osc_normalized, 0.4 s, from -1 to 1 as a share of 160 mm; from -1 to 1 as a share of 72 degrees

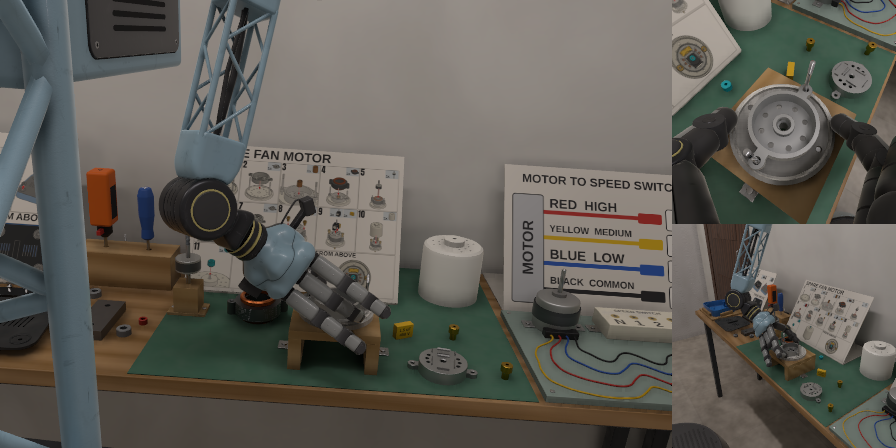R 558 -227 882, 45 -65 -61, -83 -56 -1, 99, tips 0 -61 176, 30 121 161, 0 61 178, -30 125 157. Base. Camera -286 -278 1285, 95 6 -32, 9 -99 6

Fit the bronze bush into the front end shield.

[0.002, 0.001, 0.034, 0.000, 0.000, 0.000, -0.27, 0.000, 0.010, 0.000, 0.000, 0.016, -0.019, 0.000, -0.013, 0.000, 0.000, 0.000, 0.000, 0.000, 0.000, 0.000]
